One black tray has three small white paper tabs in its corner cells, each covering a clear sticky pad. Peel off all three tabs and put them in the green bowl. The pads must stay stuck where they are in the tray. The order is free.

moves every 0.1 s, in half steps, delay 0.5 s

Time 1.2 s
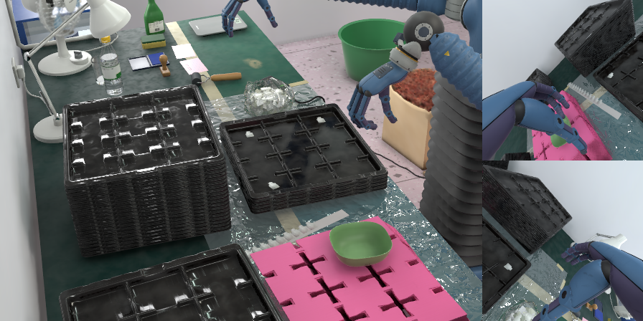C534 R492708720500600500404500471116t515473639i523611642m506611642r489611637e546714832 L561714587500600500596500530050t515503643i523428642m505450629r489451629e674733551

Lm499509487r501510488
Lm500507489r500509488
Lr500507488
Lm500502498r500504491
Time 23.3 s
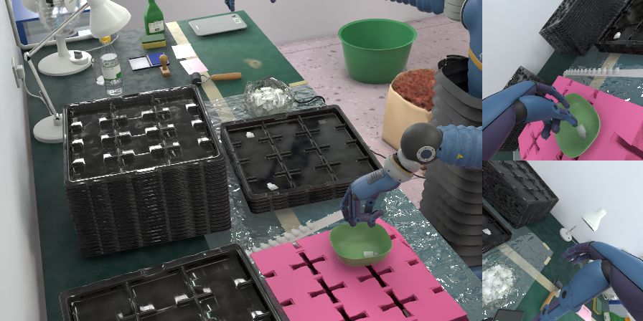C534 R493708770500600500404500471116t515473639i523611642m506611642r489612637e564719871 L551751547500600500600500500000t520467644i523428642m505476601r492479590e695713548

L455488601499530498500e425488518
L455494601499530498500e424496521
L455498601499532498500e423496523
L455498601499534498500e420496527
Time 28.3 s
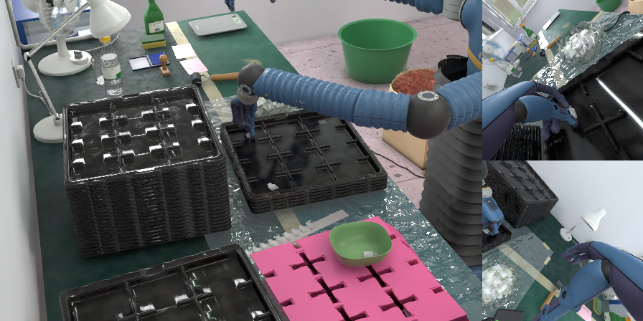C534 R493708770500600500404500471116t515473639i523611642m506611642r489612637e564719871 L487778686503600493542492409000t520467644i523427642m505476601r492479590e598722606

L502486499484500494500
L503490497489500496500i500499500
L503492492492500497500
L505492491
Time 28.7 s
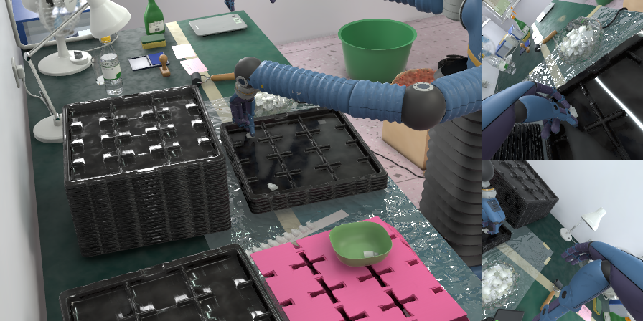C534 R493708770500600500404500470116t515473639i523611642m506611642r489612637e564719871 L487776686509598480541478412000t520467644i523429643m505476601r492479590e594716612

L504494494e497498508
L504496494
hold
hold
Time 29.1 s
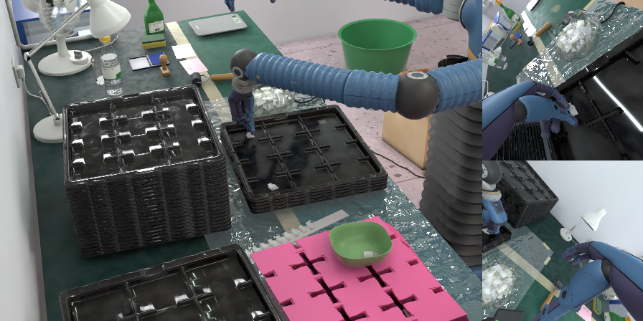C534 R493708770500600500404500471116t515473639i523611642m506611642r489612637e564719870 L487774685513595472540469414000t520467644i523428642m505476601r492479590e592713616

hold
hold
hold
L504496500
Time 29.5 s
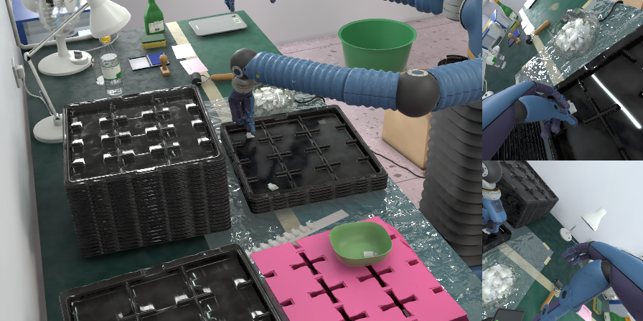C534 R493708770500600500404500471116t515473639i523611642m506611642r489612637e564719871 L487774684513595471540468414000t520467644i523428642m505476601r492479590e593712616

hold
L504496498
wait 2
L503496501513500505500
L502494505525500511500
L504486500525500513500
L504478500522500510500
L503478497517500508500
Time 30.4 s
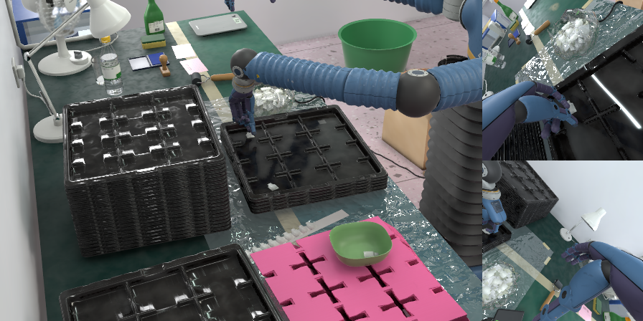C534 R493708770500600500404500471116t515473639i523611642m506611642r489612637e564719870 L487774684513595471540468414000t520467644i523428642m505476601r492479590e593712616

L504484498511500506500
hold
L502494499503500501500
hold
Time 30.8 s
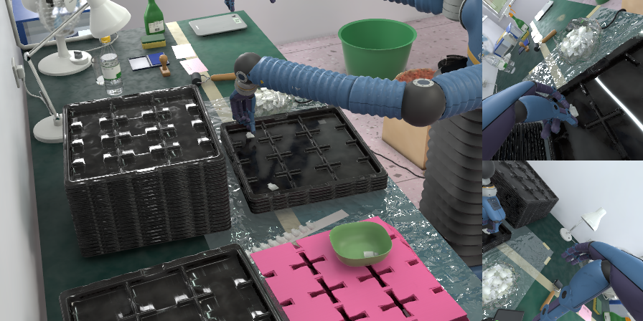C534 R493708770500600500404500471116t515473639i523611642m506611642r489612637e564719871 L487773685506599485541484410000t520467644i523428642m505476601r492479590e597717608

hold
hold
hold
hold
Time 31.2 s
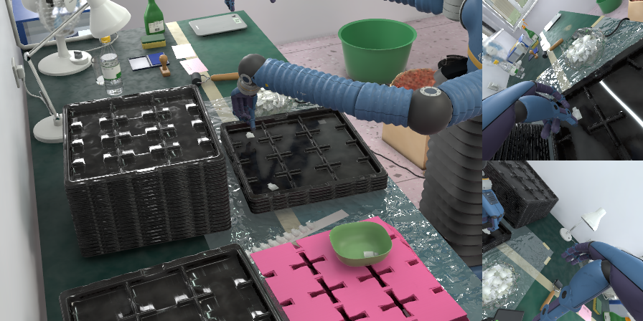C534 R493708770500600500404500471116t515473639i523611642m506611642r489612637e564719871 L487771686503600492542491410000t520467644i523428642m505476601r492479590e598719606

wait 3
L502512504e492508512
L501526506e492514512
L501530506
L500526504500498500500
L499514503
L503506501
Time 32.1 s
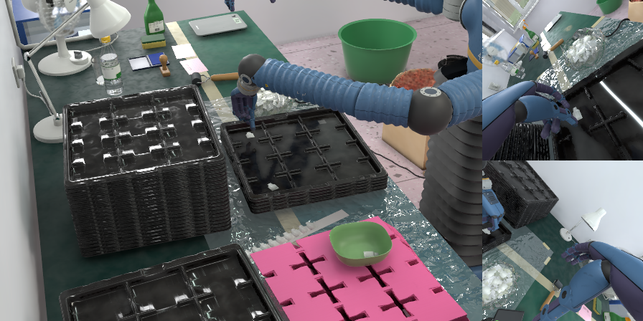C534 R493708770500600500404500470116t515473639i523611642m506611642r489612637e564719871 L487771686503600492542492410000t520467644i523428642m505476601r492479590e598719606

L504502498
L505500496
L504498494i500499500
L503498492
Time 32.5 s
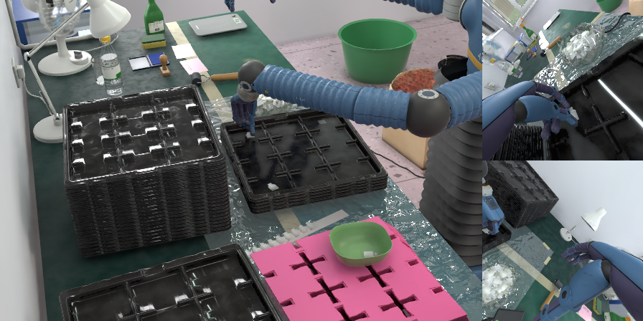C534 R493708770500600500404500471116t515473639i523611642m506611642r489612637e564719870 L486777687503600492543492410000t520467644i523428642m505476601r492479590e597721607

L502492495492500497500i500500501
L503486501483500492500
L501482506481500491500i499502501
L500482504481500491500i499503500
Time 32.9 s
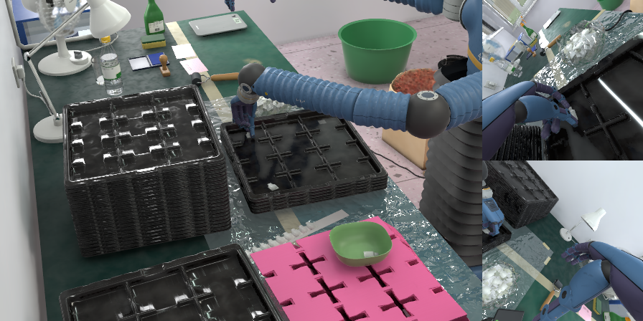C534 R493708770500600500404500471116t515473639i523611642m506611642r489612637e564719870 L487778687503600492543492410000t520467644i523428642m505476601r492479590e598722606

L502486499481500491500i499503499e476474545
L503486497484500494500i500503498e478474540
L502490495489500496500i501502497e486488528
L503492492494500496500
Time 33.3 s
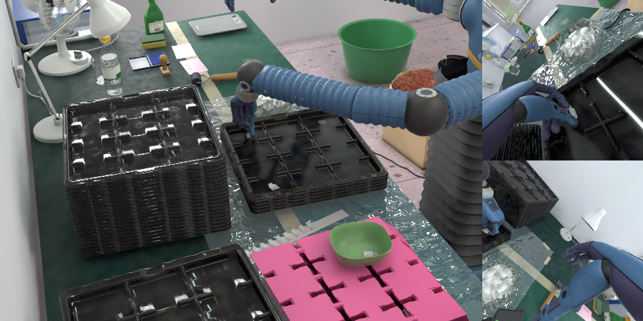C534 R493708770500600500404500471116t515473639i523611642m506611642r489612637e564719870 L487777687507599485542484411001t520467644i523427643m505476601r492479590e595718610

L505496491i501498500
L504494494i500498502
L505496496
hold
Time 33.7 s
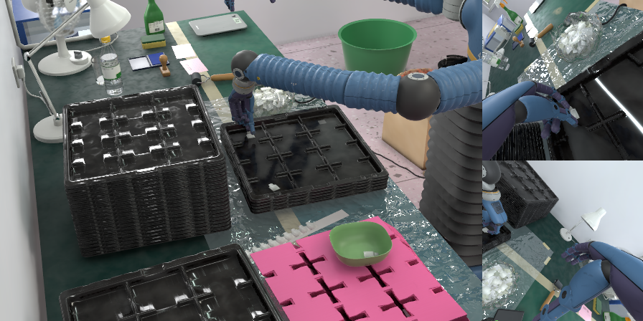C534 R493708770500600500404500471116t515473639i523611642m506611642r489612637e564719870 L487774686512596473541471414000t520467644i522430642m505476601r492479590e592712616

hold
L502496499
hold
hold
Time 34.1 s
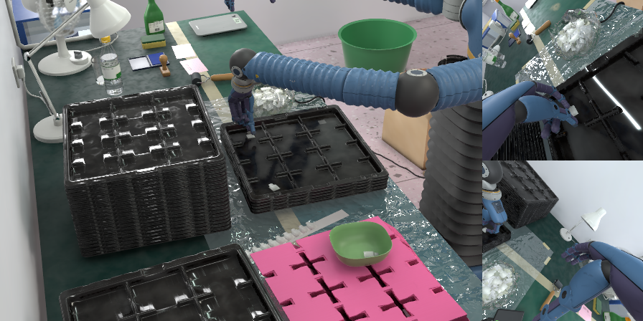C534 R493708770500600500404500471116t515473639i523611642m506611642r489612637e564719870 L487774685514595472540468414000t520467644i523428642m505476601r492479590e592712616

hold
L504498494501500502500
L505500487504500505500
L506504484514500507500
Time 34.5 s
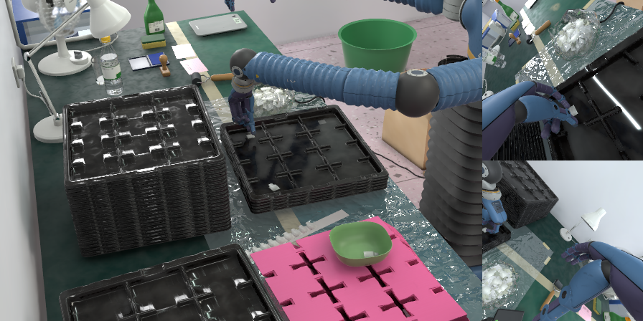C534 R493708770500600500404500471116t515473639i523611642m506611642r489612637e564719870 L487774684514595472540468414000t520467644i523428642m505476601r492479590e592712616

L507506486521500508500
L506508493522500510500
L504508500520500511500
L502504504514500507500
